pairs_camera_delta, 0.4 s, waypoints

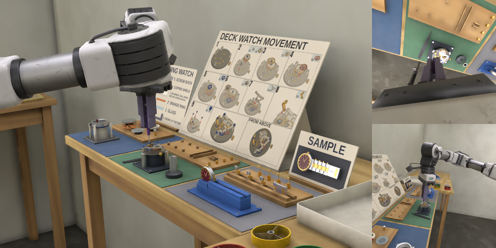R -86 -5 1411, 6 97 25, 88 7 -46, 8. Base. Camera 1281, -5 -97 -25

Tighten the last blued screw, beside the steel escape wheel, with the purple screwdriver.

position x=+1 y=-1 z=-1 rotation rx=-3.2 ry=-50.0 rz=-12.8 grip=-7 | base forward=+0 left=+0 turn_left=+0.0
